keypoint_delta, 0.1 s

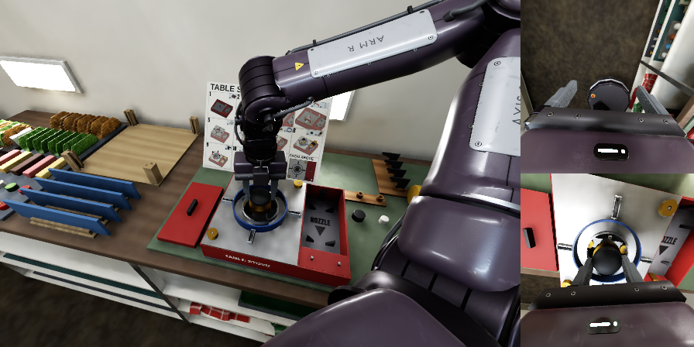R 1 399 349, 0 100 0, 100 0 3, 52. L -539 376 -102, 0 100 0, 16 0 99, 110. Base. Head -36 43. Camera 539, 0 68 73, 100 0 0

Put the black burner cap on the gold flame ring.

R500505500509501499490501499 L500500500 B500500500
